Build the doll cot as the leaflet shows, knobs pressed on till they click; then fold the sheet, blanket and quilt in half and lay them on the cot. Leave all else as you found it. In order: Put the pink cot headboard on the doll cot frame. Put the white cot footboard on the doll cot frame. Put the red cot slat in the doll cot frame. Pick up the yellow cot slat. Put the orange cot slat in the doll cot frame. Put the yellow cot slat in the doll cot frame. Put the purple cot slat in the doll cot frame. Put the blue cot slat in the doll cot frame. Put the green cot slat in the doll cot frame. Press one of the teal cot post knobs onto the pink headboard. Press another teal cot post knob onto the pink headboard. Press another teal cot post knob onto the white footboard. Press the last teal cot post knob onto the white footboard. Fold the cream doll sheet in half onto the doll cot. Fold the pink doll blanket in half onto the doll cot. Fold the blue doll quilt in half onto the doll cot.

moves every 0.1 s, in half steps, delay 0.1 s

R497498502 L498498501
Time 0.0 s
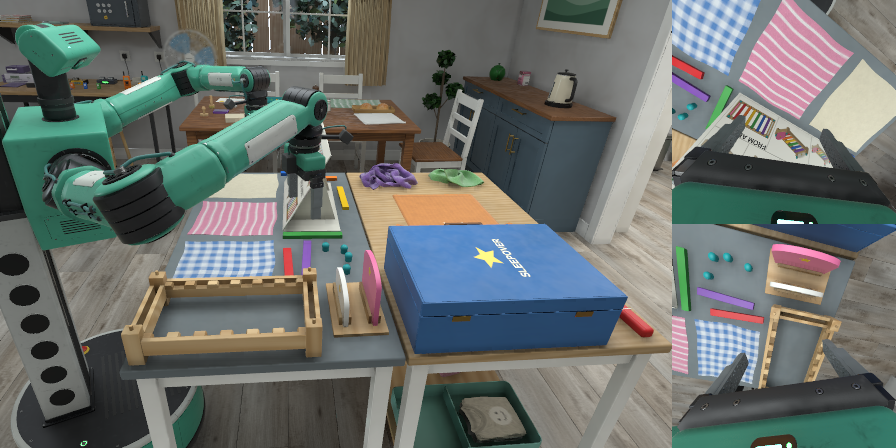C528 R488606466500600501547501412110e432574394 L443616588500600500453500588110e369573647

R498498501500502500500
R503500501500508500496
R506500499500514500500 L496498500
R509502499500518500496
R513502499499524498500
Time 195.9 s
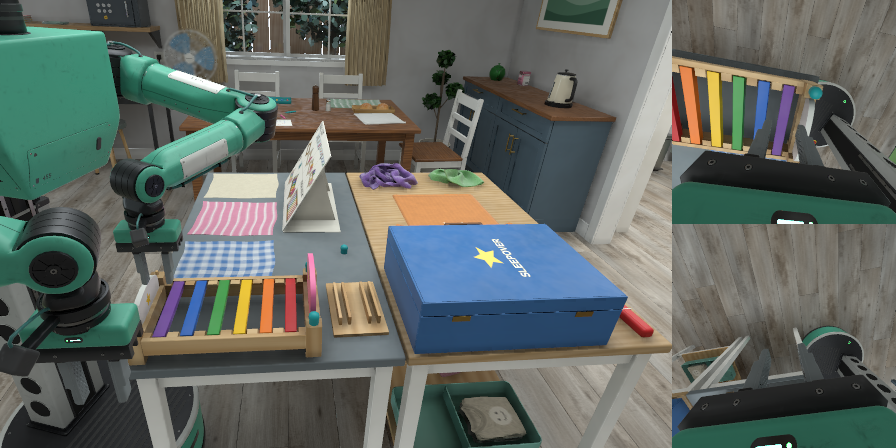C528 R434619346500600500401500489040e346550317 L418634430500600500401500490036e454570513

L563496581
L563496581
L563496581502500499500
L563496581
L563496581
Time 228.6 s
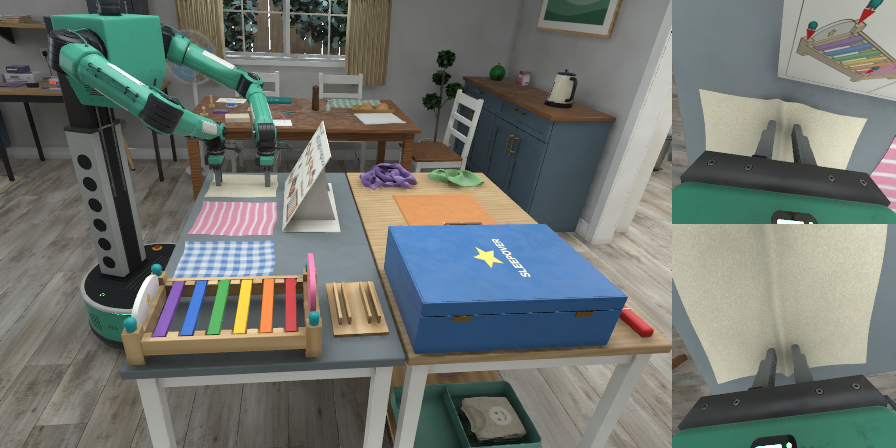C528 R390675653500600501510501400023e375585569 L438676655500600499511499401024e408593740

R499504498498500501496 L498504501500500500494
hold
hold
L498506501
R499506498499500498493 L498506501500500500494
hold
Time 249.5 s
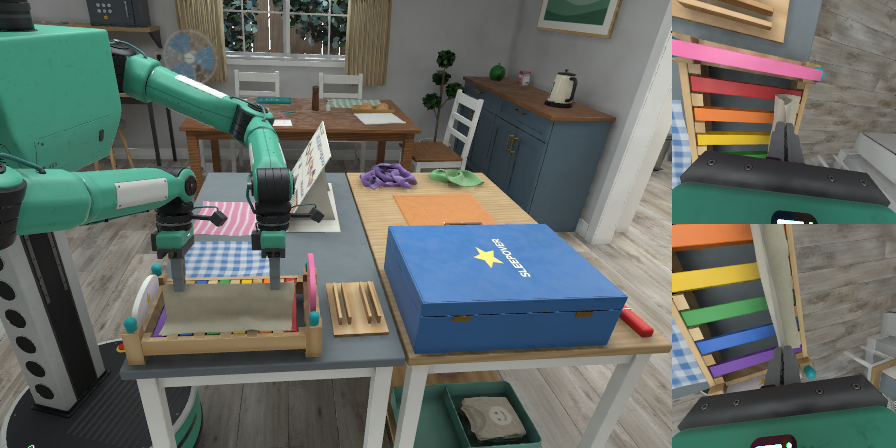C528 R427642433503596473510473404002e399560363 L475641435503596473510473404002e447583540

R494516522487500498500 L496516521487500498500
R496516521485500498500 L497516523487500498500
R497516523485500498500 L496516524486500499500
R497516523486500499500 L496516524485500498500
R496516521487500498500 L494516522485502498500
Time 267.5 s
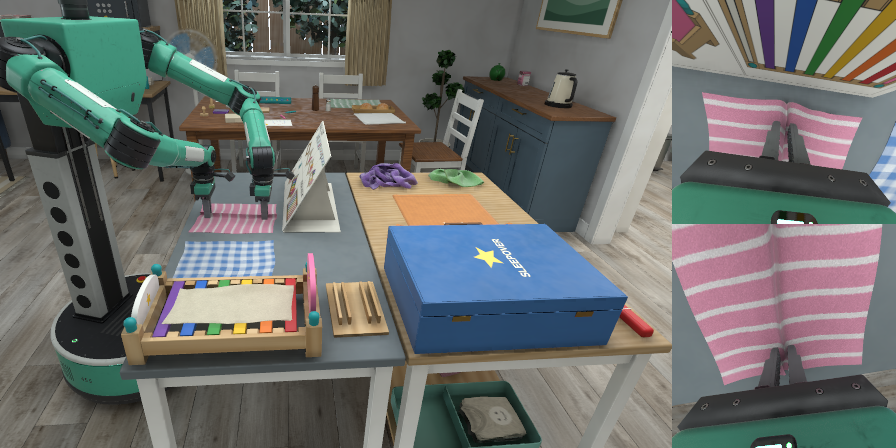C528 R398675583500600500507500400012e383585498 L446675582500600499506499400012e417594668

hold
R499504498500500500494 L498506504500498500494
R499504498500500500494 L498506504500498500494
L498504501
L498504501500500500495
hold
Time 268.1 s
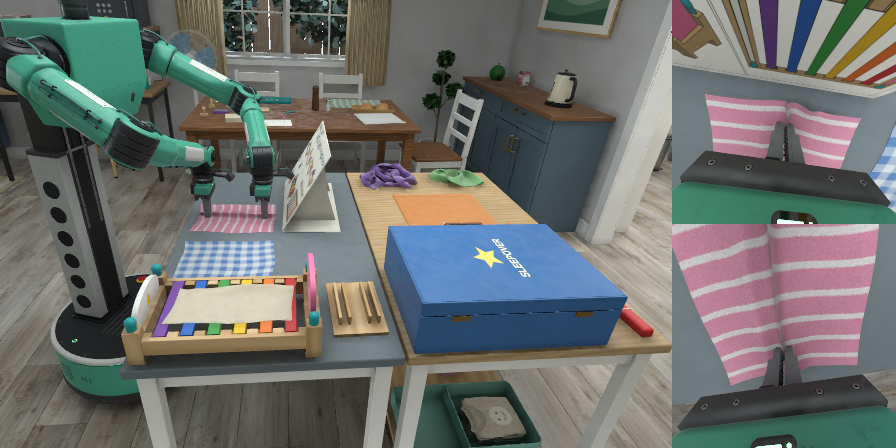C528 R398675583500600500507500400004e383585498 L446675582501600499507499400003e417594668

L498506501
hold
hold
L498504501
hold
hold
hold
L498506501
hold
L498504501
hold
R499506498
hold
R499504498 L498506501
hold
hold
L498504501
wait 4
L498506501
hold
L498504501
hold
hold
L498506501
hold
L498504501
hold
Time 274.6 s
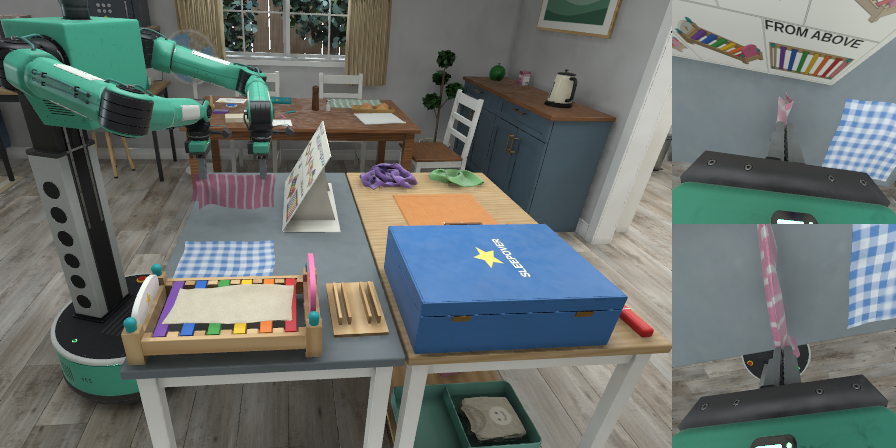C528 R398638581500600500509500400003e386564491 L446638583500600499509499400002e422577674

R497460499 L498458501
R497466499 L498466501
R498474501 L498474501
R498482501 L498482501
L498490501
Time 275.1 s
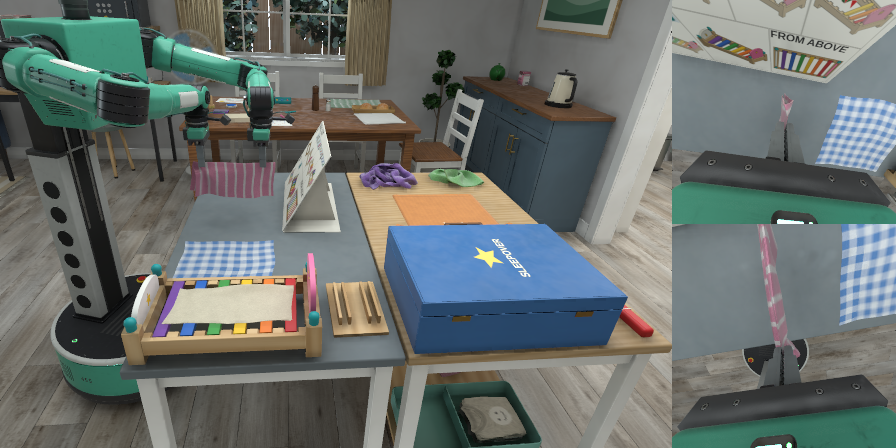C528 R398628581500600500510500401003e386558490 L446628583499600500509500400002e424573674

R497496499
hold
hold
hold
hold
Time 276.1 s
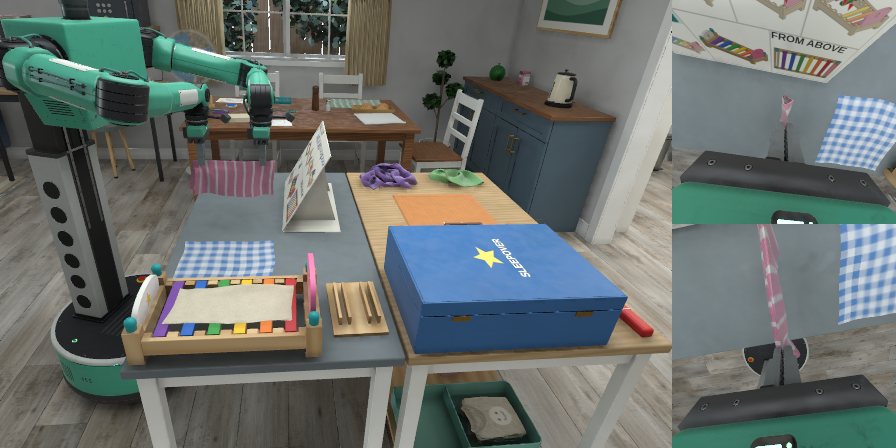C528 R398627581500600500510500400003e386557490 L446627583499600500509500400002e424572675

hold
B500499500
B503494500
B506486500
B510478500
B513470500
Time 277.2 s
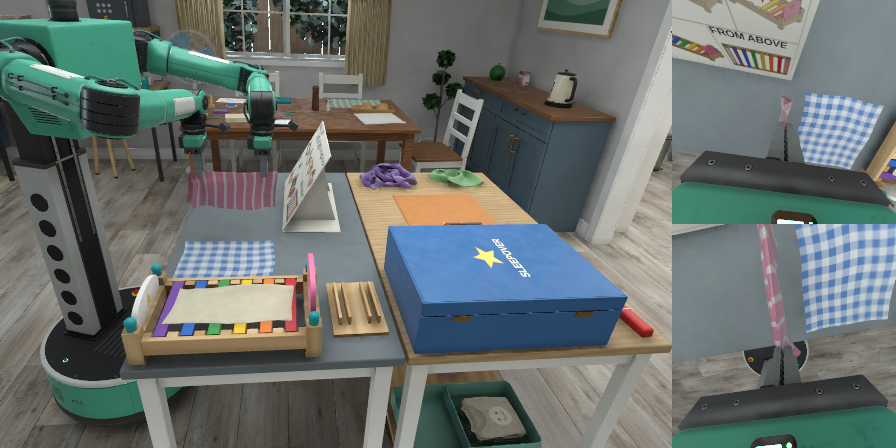C528 R403627553500600500510500400003e391557465 L452627555499600500509500400002e429572649

B528437500
B529435500
B529434500
B529434500
R498498501 B528435500
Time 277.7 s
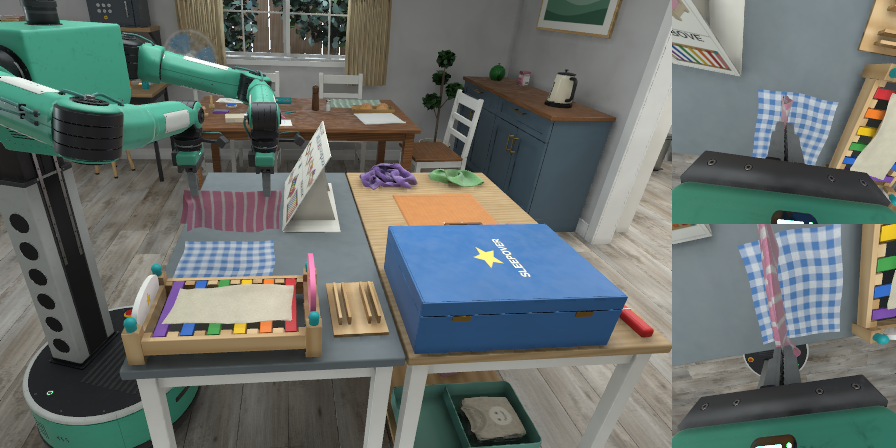C528 R411627517500600500510500401003e398557430 L459627519499600500510500400002e436572614

B527438500
B526441500
B524445500
B521452500
B519458500
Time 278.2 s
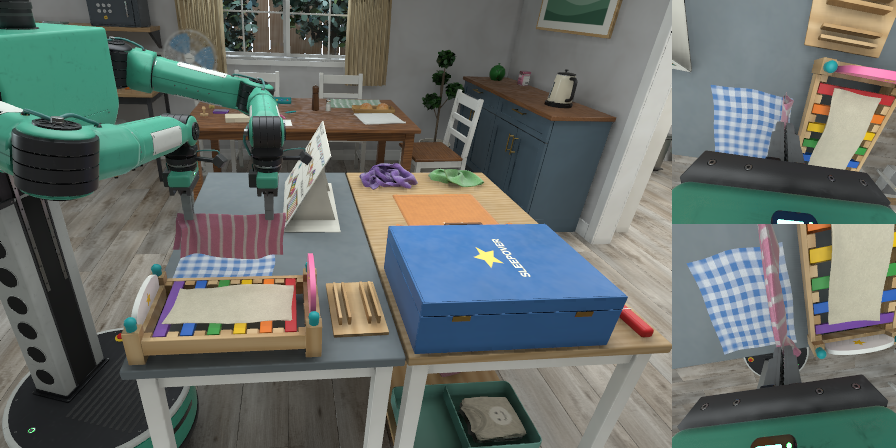C528 R417627483500600500510500401003e405557396 L465627485499600500510500400002e442572580

B516465500
B512472500
B509480500
B505488500
hold
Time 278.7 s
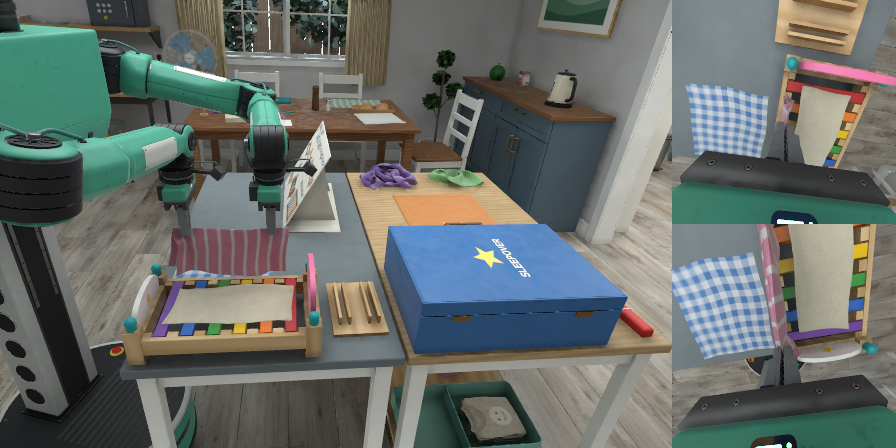C528 R421627467500600500510500401003e409557377 L469627469500600500510500400002e446572561

hold
hold
hold
hold
hold
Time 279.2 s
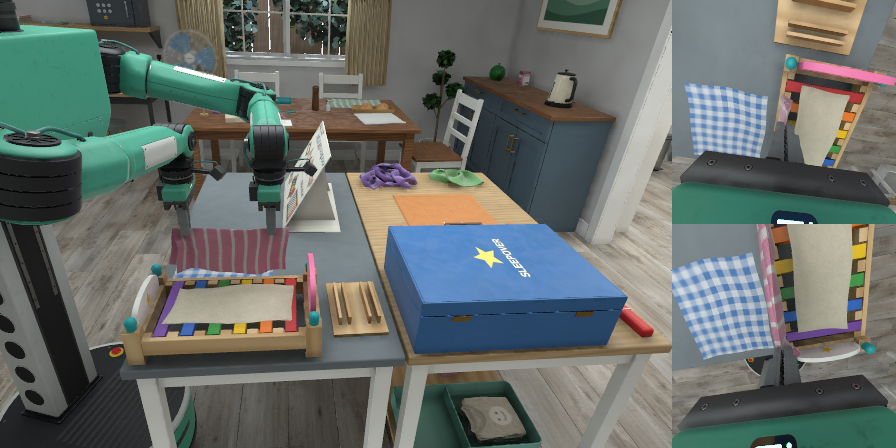C528 R421627467500600500510500401003e409557376 L469627469500600500510500400002e446572560

hold
hold
hold
hold
hold
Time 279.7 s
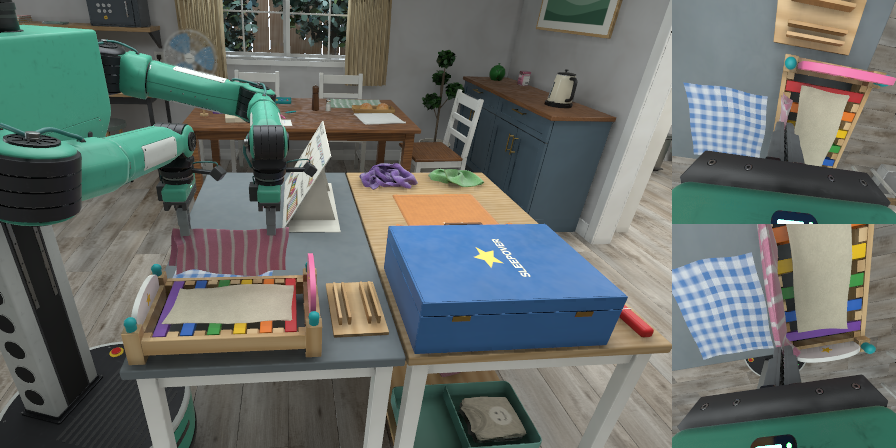C528 R421627467500600500510500401003e409557376 L469627469500600500510500400002e446572560

hold
hold
hold
hold
hold
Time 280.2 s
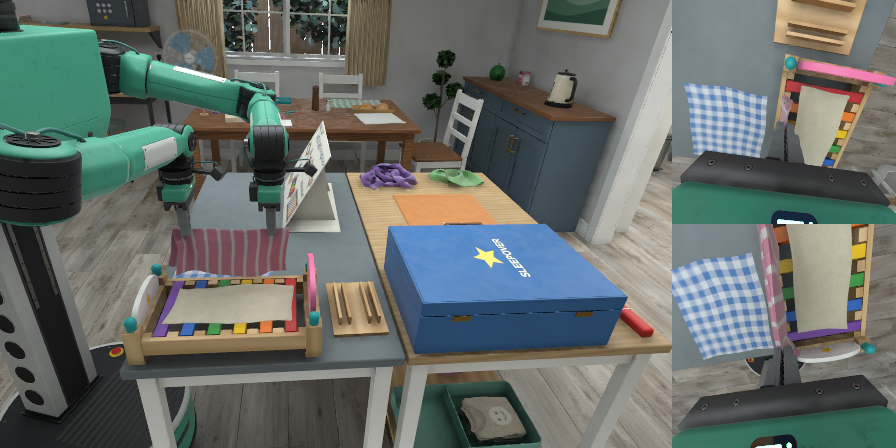C528 R421627467500600500510500401003e409557376 L469627469500600500510500400002e446572560

hold
hold
hold
hold
hold
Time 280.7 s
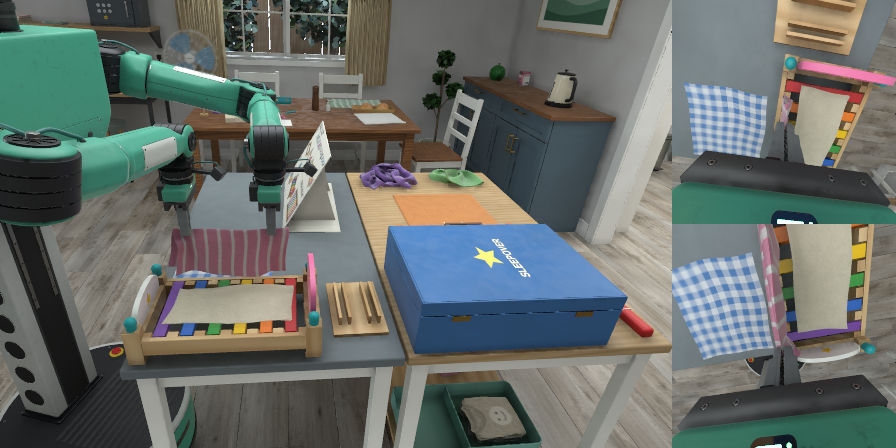C528 R421627467500600500510500401003e409557376 L469627469500600500510500400002e446572560

hold
hold
hold
hold
hold
R500496493 L500494493
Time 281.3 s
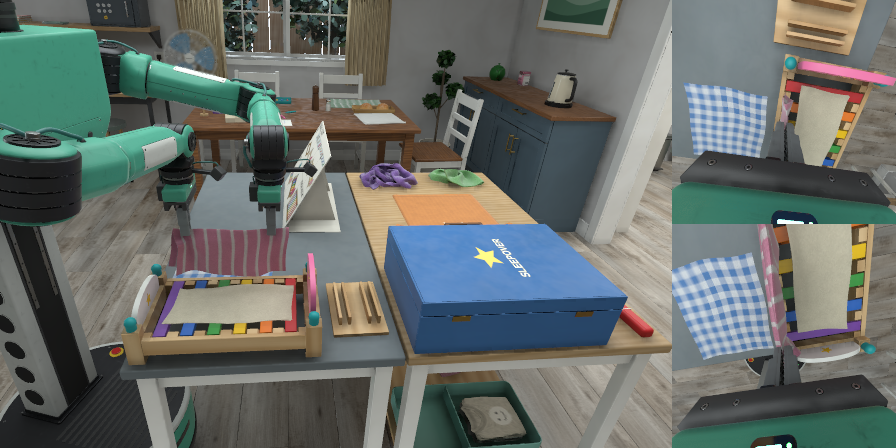C528 R421627467500600500510500401003e409557376 L469627469500600500510500400002e446572560

R503492482 L503490482
R508488470 L508488470
R509488460 L510488462
R509490448 L511490449
R508494439 L511492440499498498500
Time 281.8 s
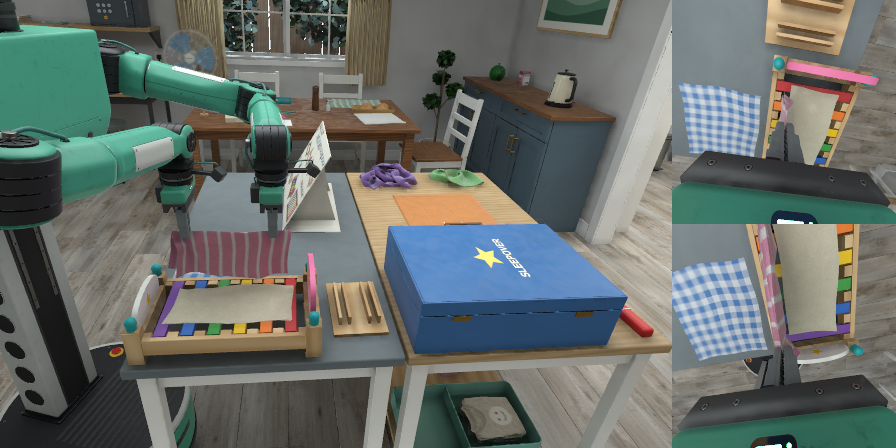C528 R423625460500600500510500401003e406556371 L471625462499600500510500400002e447571554

R509498434 L509496434
R508500432 L509500434
R508502432 L509502434
R509502434 L509502434
R508504435 L509502434
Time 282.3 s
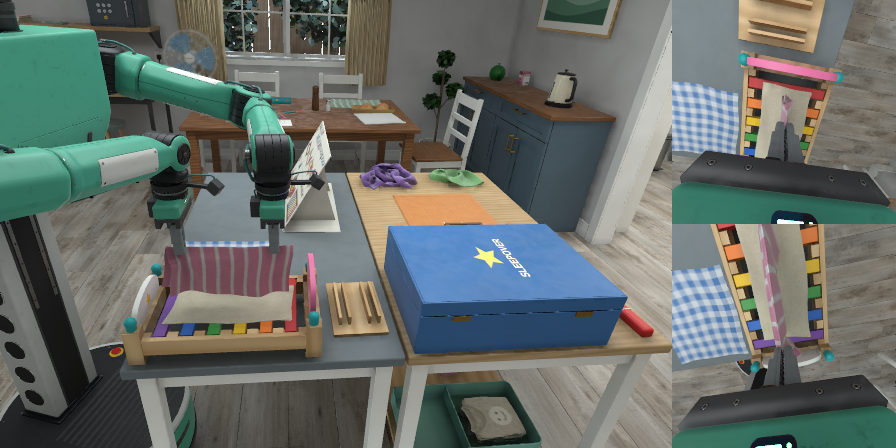C528 R426625442500600500510500401003e395555357 L474625444499600500510500401002e447570536

R508504435 L509504437
R506510440 L507508442
R505514446 L506512448
R502516457 L505514457
R501514467 L506516466
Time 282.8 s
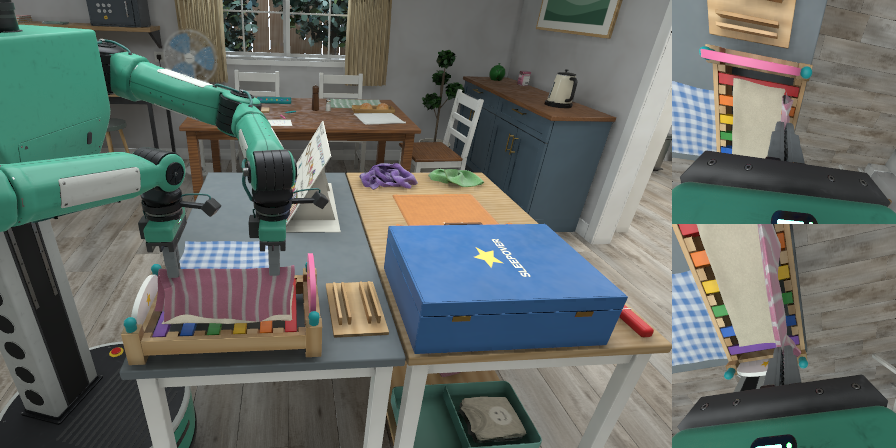C528 R428628425500600500510500401003e384555347 L476628428499600500510500401002e443570518

R500512477 L503512475
R500508484 L500508484
R499504491 L499504494
Re500496500 L498500501
hold
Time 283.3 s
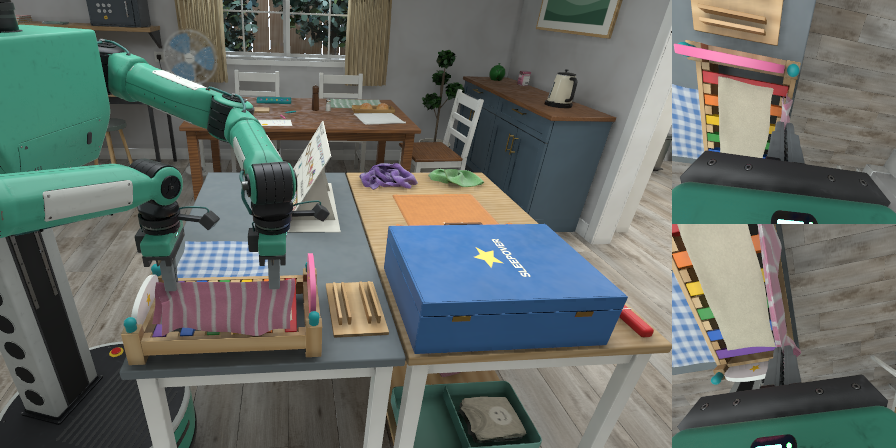C528 R428631420500600500510500401003e379556343 L476631422500600500510500401002e440570509

hold
hold
hold
hold
R497500507498500501500 L499500505499500498500
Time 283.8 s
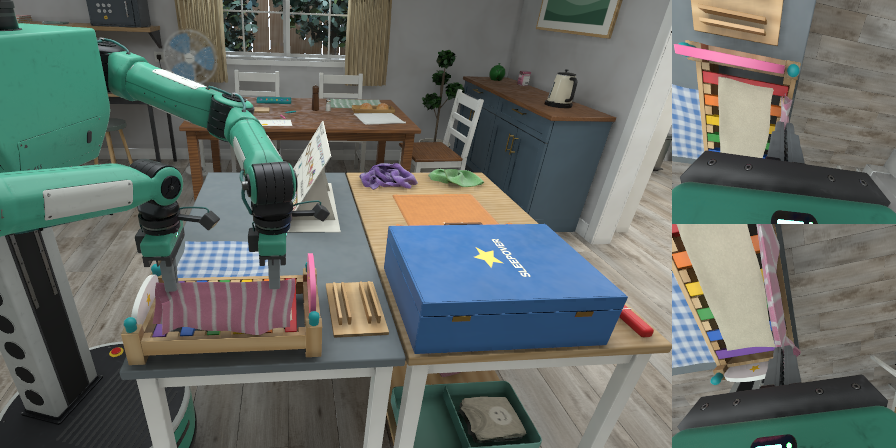C528 R428631420500600500510500401003e379555343 L476631423500600500510500401002e440570509

R497504511496500500500 L499502510497500499500
R496508516493500500500 L498508515493500500500
R495510519490500499500 L498510520490500499500
R496512524487500498500 L497512525489500497500
R497514525487500498500 L495514526487500498500
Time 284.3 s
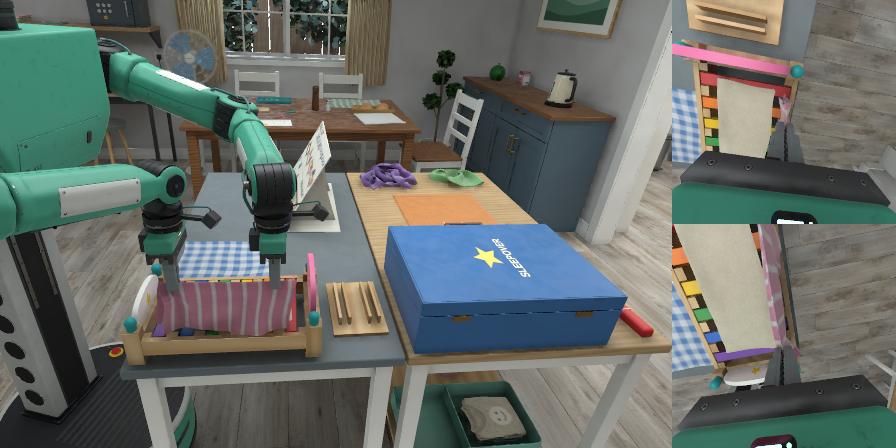C528 R428633423501600494510494401003e383556346 L476633425501600495510495401002e441572515

R497516525487500498500 L495516526486500499500
R496516524487500498500 L497516525485500498500
R496516524486500499500 L496514524485500498500
R496514524486500499500 L496516524486500499500
R496514524486500499500 L497516523487500498500
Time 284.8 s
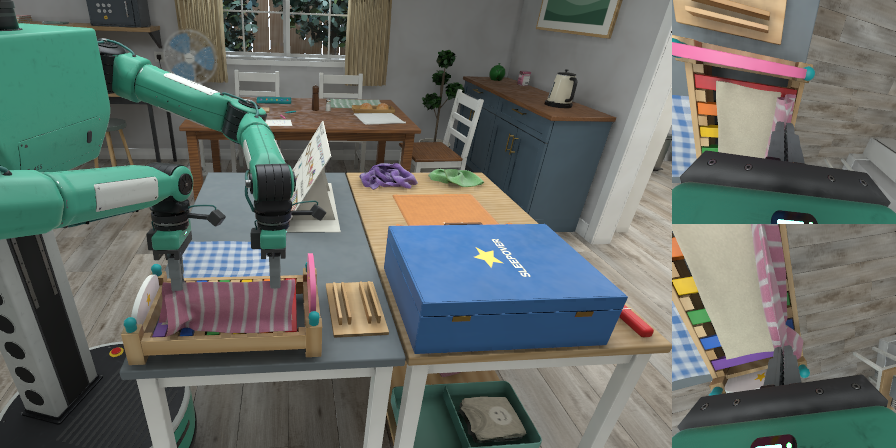C528 R428638429502598482510482402003e393558355 L475637432502598482510482402002e444578529

R494516522487500498500 L496516521487500498500
R494516522487500498500 L494516522485500498500
R496516521485500498500 L494514522485500498500
R496514521485500498500 L496516524486500499500
R497514523487500498500 L497514523487500498500
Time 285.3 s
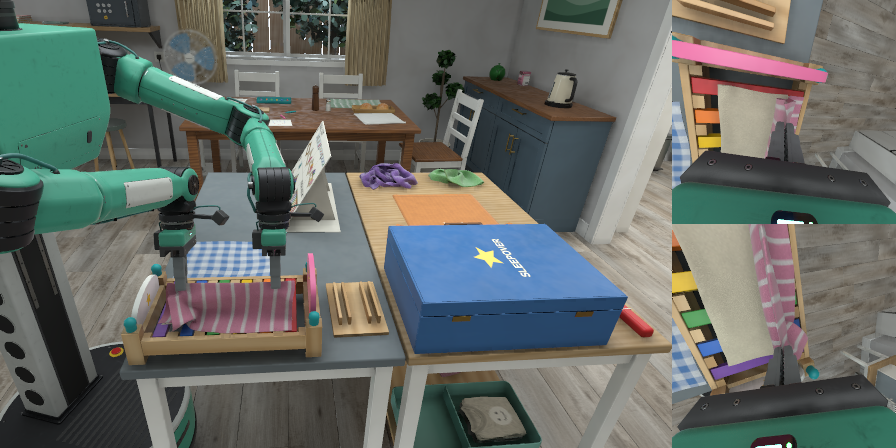C528 R427642434503595470510470405003e401561365 L475642437503595470510470405002e443584542

R497514523487500498500 L497516523487500498500
R494516522486500499500 L495514519485500498500
R494516522486500499500 L494516522485500498500
R496514521486500497500 L496516524486500499500
R496514521486500497500e525506550 L494514522486500499500
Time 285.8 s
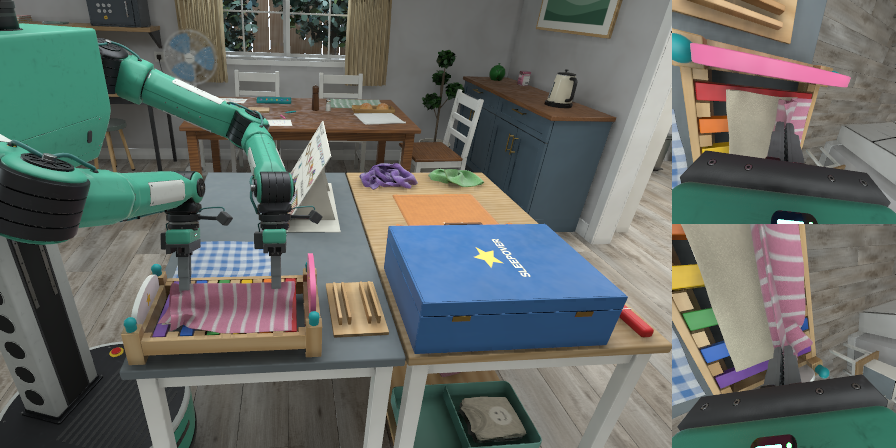C528 R426647440504591458509458410003e408564376 L474646443505591458509458410002e441589553

R494514522486500499500e525510553 L494514522487500498500
R497514525486500499500 L496514524487500498500
R497514525487500498500 L496514524486502499500
R495514526487500498500 L495516526485500498500
R495514526487500498500 L493516527486500497500
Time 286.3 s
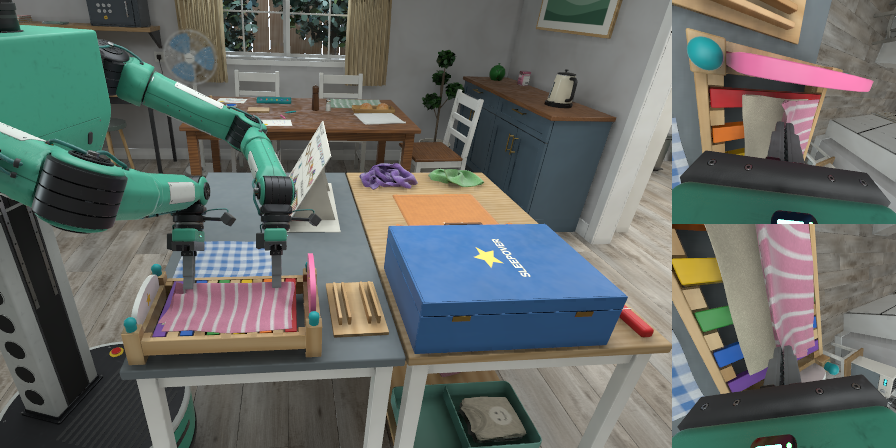C528 R426651446505585447508447416003e414567389 L474651449505585447509447416002e438595564

R493514527487498498500e518502557 L495512526487500498500
R496512524487498498500e520486565 L496510524488500500500
R497510523489500497500e516488554 L494512522488500500500
R497508518492500498500 L496508516490500499500
R496506512495500499500 L496506512495500499500
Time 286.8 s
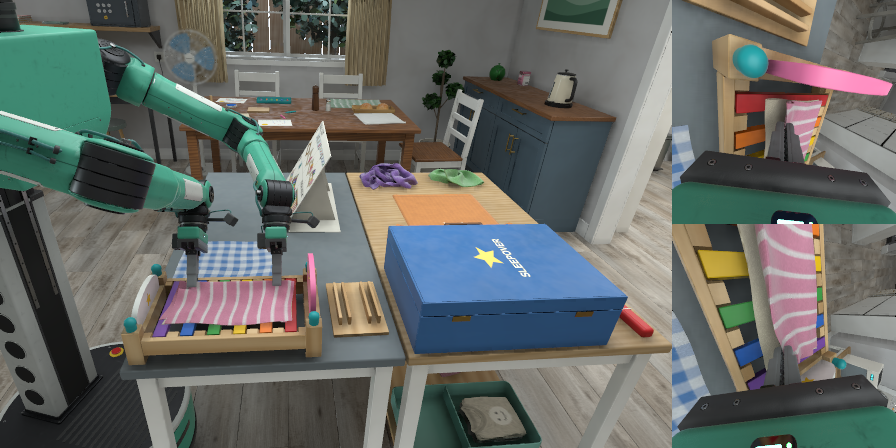C528 R425655453507578438508438422003e419567404 L473655455506578438508438422002e433600574

R495504508 L497502507496500498500
L498502504497500499500
hold
R497498499498500501500 L497498499
hold
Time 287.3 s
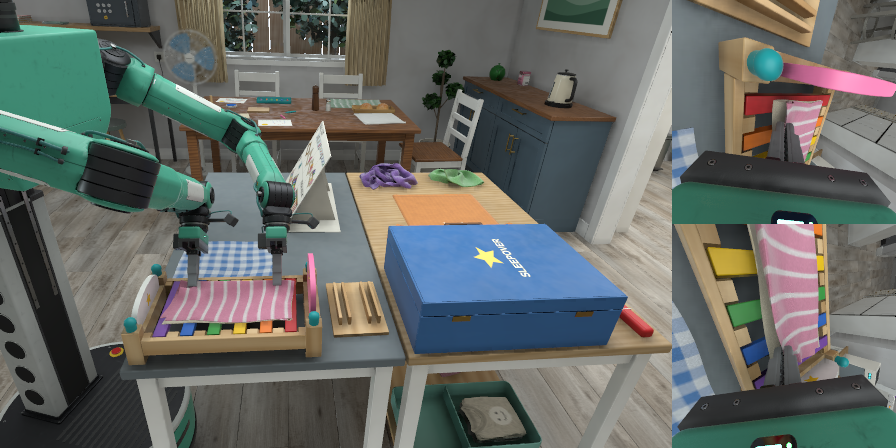C528 R425656454507577436508436423003e419569408 L473655457507576436508436424002e431601577

R497498499500500500500
hold
R499498498
L498498497
R500498496
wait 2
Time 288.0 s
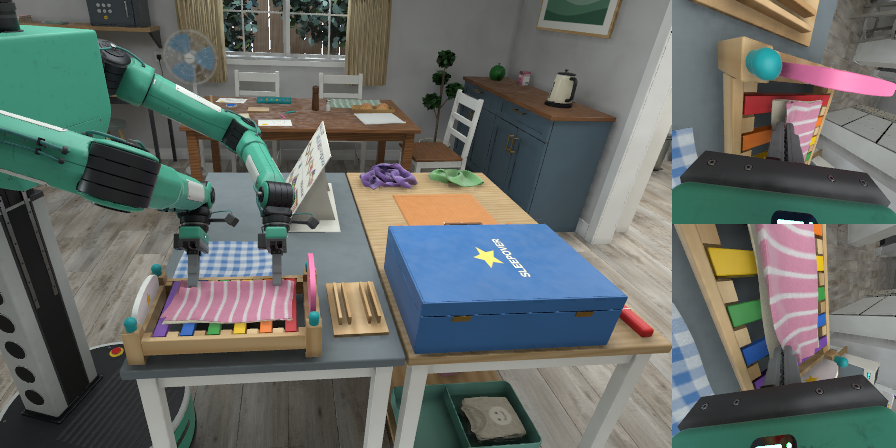C528 R425655454507577436508436424003e419569408 L473655457507576436508436424002e431601577

hold
L497498499
R497500499
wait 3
R498494497500500500515 L498494497500500500516
R498490497 L497490495
R498492497
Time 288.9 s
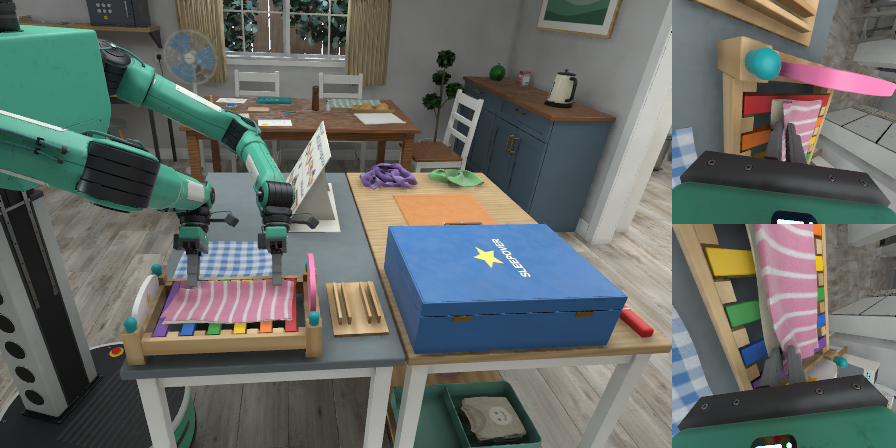C528 R425655454507577436508436424018e419568407 L473655456506577436508436424016e431601577

hold
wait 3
R496492509 L496492509502500499500
R496486521502500499504 L496486521504500500504
R494478534506500499500e507478524 L494478534504500500500
R495474538510500501506e509464523 L494472536507500500505
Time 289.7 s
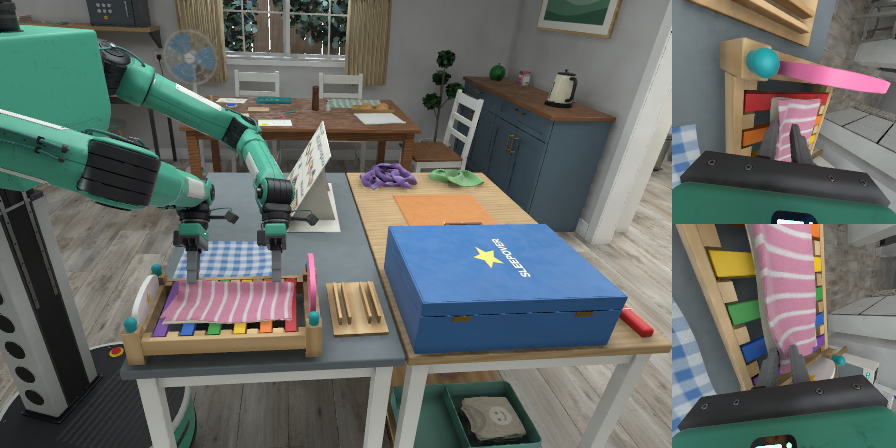C528 R425653456507577436508436423021e420568409 L473653458507577437508437423022e431600578

R495468535515500502500e506464506 L494466536515500502500
R494464529523500503505 L496462528523500503505
R495462519527500502500 L498460520527500502500
R495462515528500504505 L495460515530500503504
R491464524528500504500 L488464523528500504500
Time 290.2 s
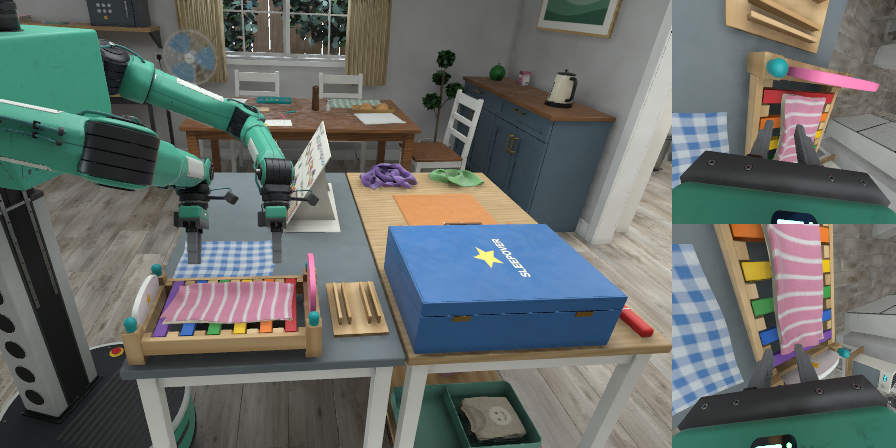C528 R424645464505586450509449414032e420559407 L472645467506586449509449414032e434591581

R485466537527500502500 L485466537527500502503
R475472555524500502500 L475472555525500503500
R468476571522502501505 L467474569523500503503
R461480579520500502500 L461478579521500504500
R461480579520500502503 L461478579520500502503
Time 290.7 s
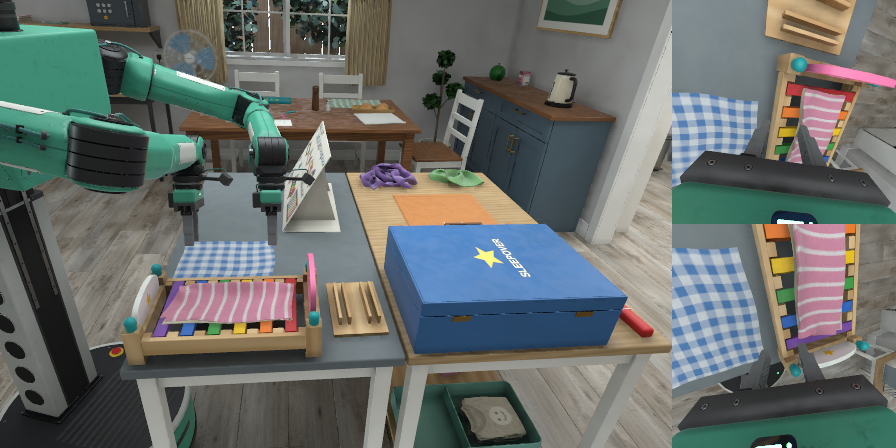C528 R420637476503596471510471405042e420558403 L467637478503596471510471405042e437582584

R463478578521500504500 L460478577521500504500
R463478578521500504503 L464476575521500504500
R464480573520500502500 L464478573520500502500
R466482567519500500500 L466480567518502503504
R471484557517500501500 L468482556515502502500
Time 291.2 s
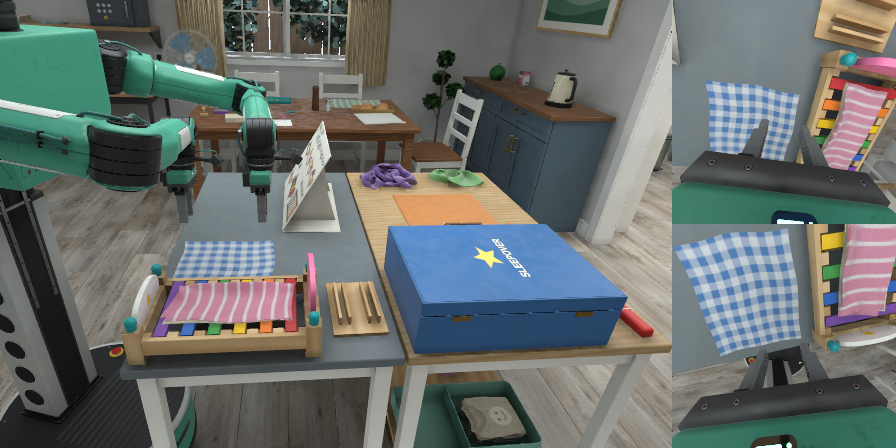C528 R410632497501599488510488401048e421562413 L458632499502599488511488401045e433576596

R477486547514500501500 L474486546513500502500e492478521
R481488535510500501500 L481490535511500503500
R485492525507500500503 L487490524508500502500
R491496512 L491494512
hold
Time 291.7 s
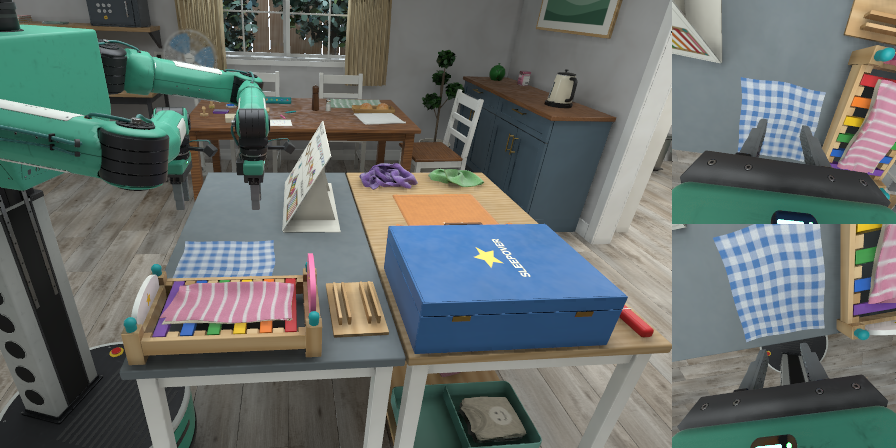C528 R405629509500600499510499401050e421564418 L453629511500600499510499401049e431571602

R499498498
R499498498
hold
hold
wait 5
R497510499 L496510498
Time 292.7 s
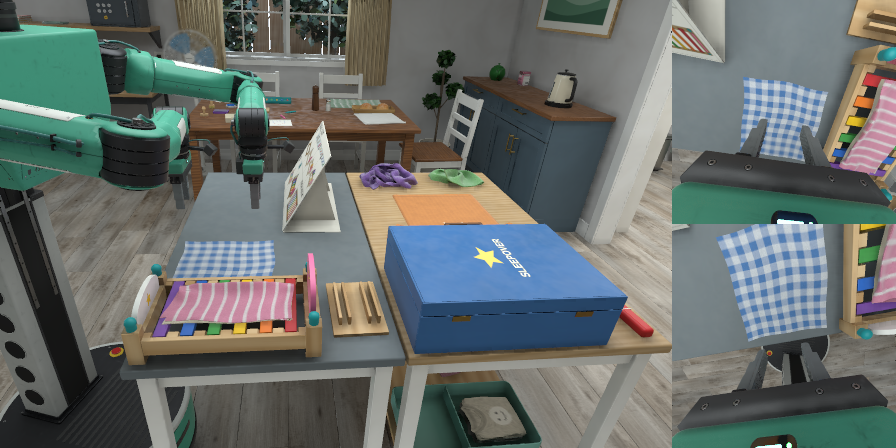C528 R405629509500600500510500400051e421564419 L453629512500600500510500401049e431571603

R496526498 L498524497
R498542497 L499542498
R499554498 L499554498
R499570498 L499570498
R499582498 L501582497
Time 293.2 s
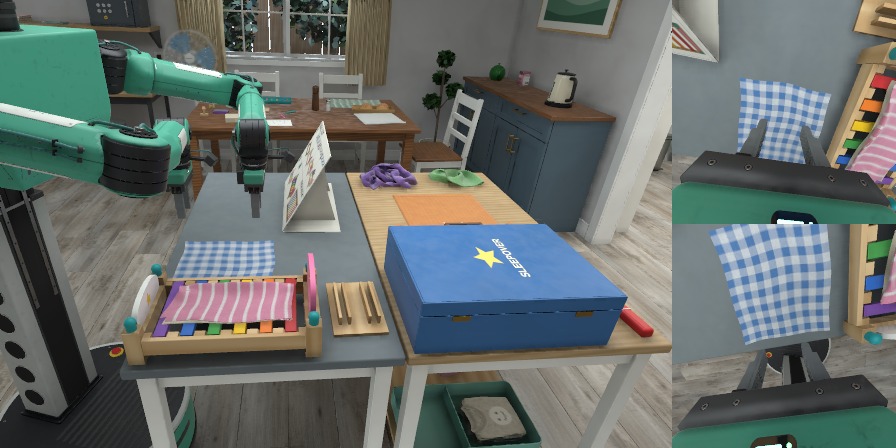C528 R405637509500600500510500400051e421568419 L453637511500600500510500401049e430575602

R496588498 L498588497
R496588498 L498588497
R498582497 L499582498
R498578497 L499576498e496530486
R499564498503500501500 L498564497499500498500e499522487
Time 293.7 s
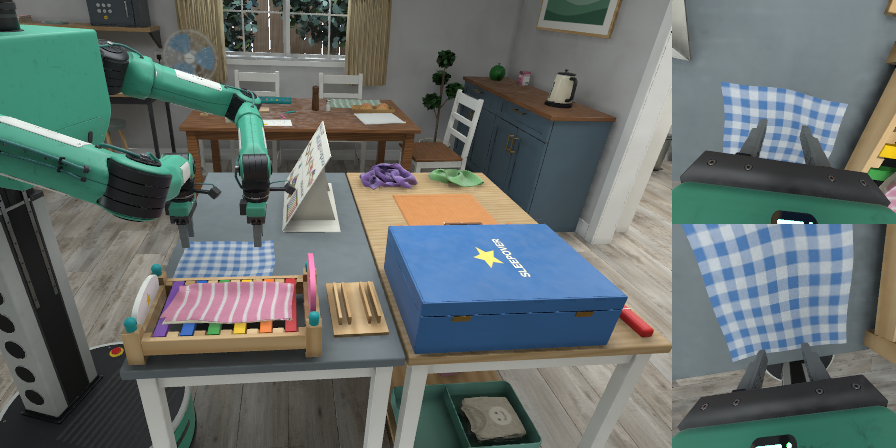C528 R405660509500600499510499400051e418580421 L453660511499600500510500401049e428585599

R499554498 L499554498
R498538497 L499538498
R496528498 L499526498
L499512498
R497502499
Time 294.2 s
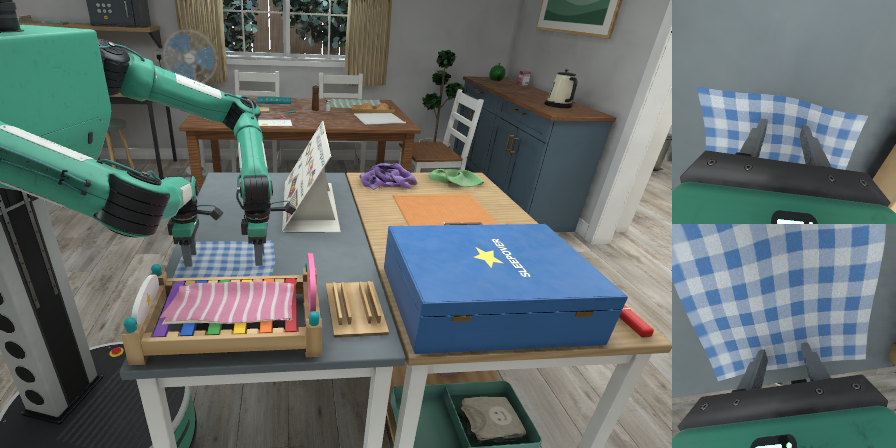C528 R405673509500600501510501400051e415588421 L454673511500600499510499401049e427590597

hold
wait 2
R499500498
R499502498 L497500499
L497502499
R497504499 L497504499
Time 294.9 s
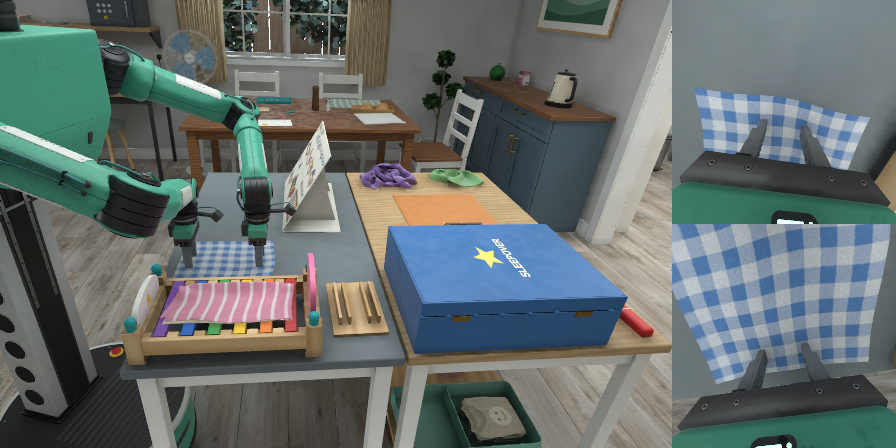C528 R405674509500600501510501400051e415588422 L454674511500600499510499401049e427590597

R497504499 L498504497
R497504499 L498504497
R499504498 L497504499
R499504498 L497504499
R499504498 L497504499
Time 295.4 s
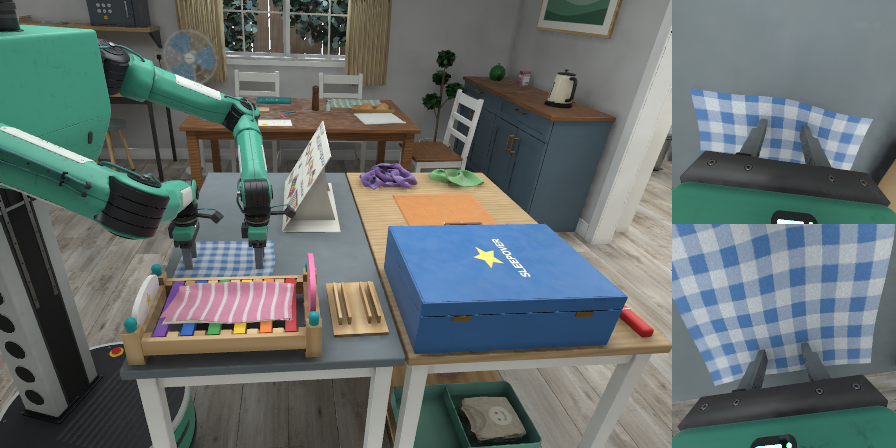C528 R405675509500600501510501400051e415589422 L454676511500600499510499401049e427591596

L497506499
hold
hold
L497504499
hold
hold
R499504498500500500491 L497504499500500500494
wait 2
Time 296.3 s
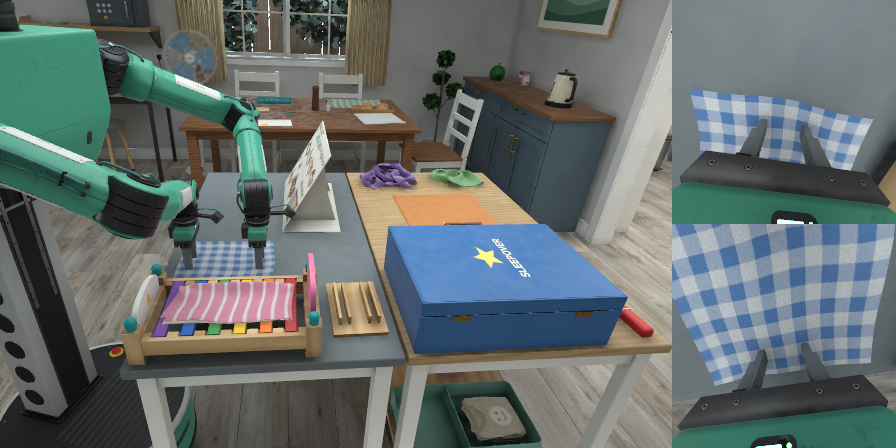C528 R405675509500600500510500400051e415589422 L454676511500600499510499401046e427591596

hold
hold
L497502499
R499502498499500498496 L497504499500500500494
hold
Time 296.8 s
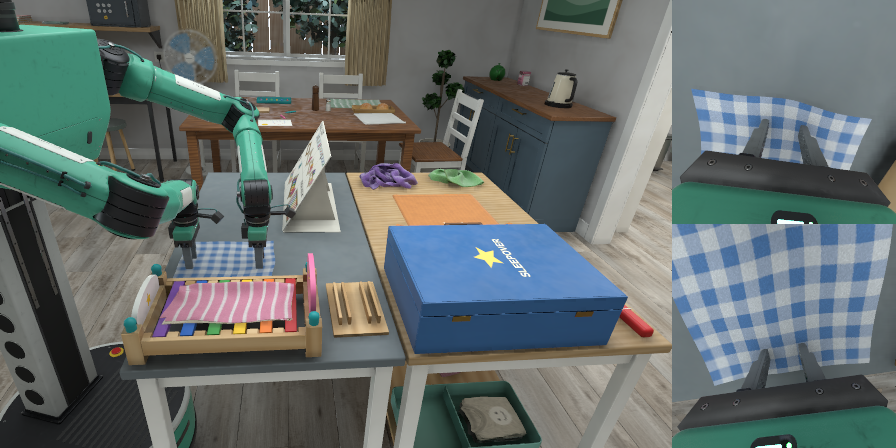C528 R405675509499600500510500400043e415589422 L454676511500600499510499401044e427591596

hold
R498504497
R498504497500500500494 L497502499500500500494
hold
R499504498 L497504499
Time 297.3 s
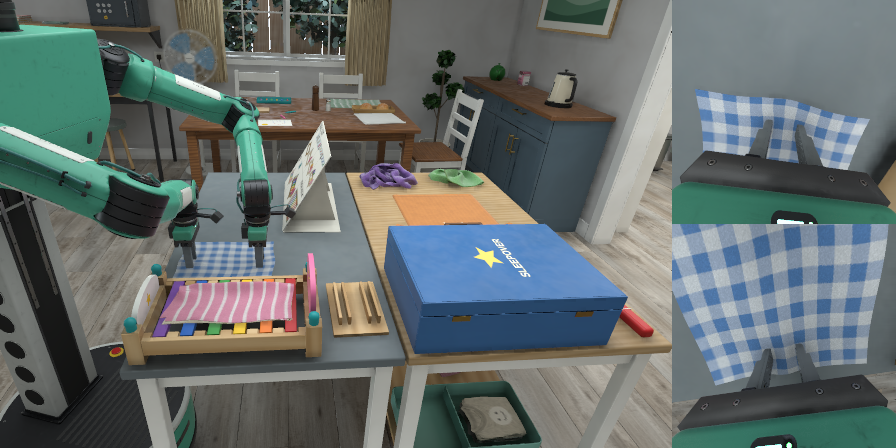C528 R405675509500600500510500400034e415589422 L454676511500600499510499401034e427591596

hold
R499504498500500500494 L497504499500500500494
hold
hold
hold
R498504497500500500494 L497504499500500500494
